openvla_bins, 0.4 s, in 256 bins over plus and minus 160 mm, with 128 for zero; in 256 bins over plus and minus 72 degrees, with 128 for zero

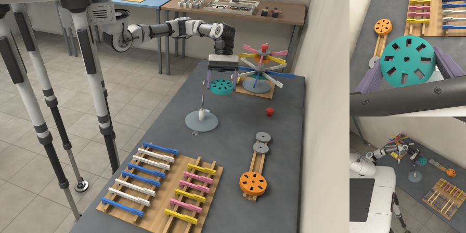R 177 -112 985, -10 97 -21, -99 -7 11, 84. Base. Camera 1538, -1 -79 -61

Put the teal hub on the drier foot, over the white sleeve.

115 111 139 128 128 128 172 128 128 128
